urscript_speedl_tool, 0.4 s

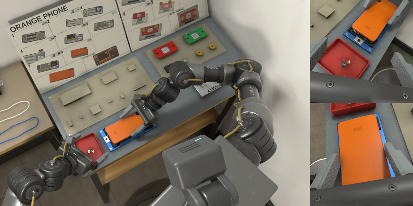R -39 1177 474, -65 65 -40, -52 0 85, 76. L -163 1106 361, 42 64 64, 83 0 -55, 110. Base. Camera 1217, 5 90 43, 100 -5 0

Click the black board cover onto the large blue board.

speedl(in_tool([-0.017, -0.001, 0.012, 0.00, 0.00, 0.00]), a=5) # right
rq_move(103) # right
speedl(in_tool([0.000, 0.000, 0.000, 0.00, 0.00, 0.00]), a=5) # left
rq_move(0) # left
set_base([0.000, 0.000, 0.000])
